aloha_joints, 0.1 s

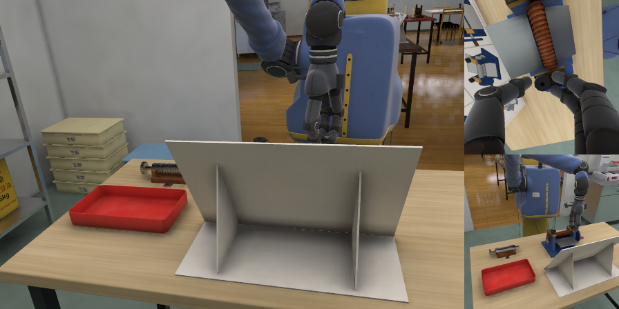R joints 133 6 -118 93 -65 40 5, 741 105 172, 1 0 -100, -99 16 -1, 36, tips 0 -30 176, 15 28 178, -15 28 178. Torso joints 449. Camera 1589 312 492, -82 -43 -38, -44 89 -7
[2.315, 0.109, -2.062, 1.628, -1.128, 0.702, 0.088, 0.24, 0.000, -0.030, 0.176, 0.015, 0.028, 0.178, -0.015, 0.028, 0.178, 0.449]

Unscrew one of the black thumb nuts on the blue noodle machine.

[2.279, 0.122, -2.007, 1.617, -1.200, 0.672, 0.487, 0.24, 0.000, -0.029, 0.176, 0.015, 0.029, 0.178, -0.015, 0.028, 0.178, 0.448]
